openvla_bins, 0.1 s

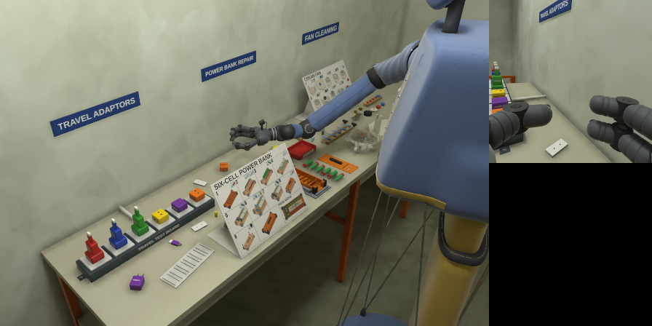R -58 -104 1903, -97 15 -17, -23 -56 80, 39, tips 0 -32 159, 15 30 161, -15 30 161. Base. Camera 1134, -1 -84 -54

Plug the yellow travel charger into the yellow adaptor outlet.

126 121 143 150 131 123 88 128 128 128 128 128 128 128 128 128 128 128 128
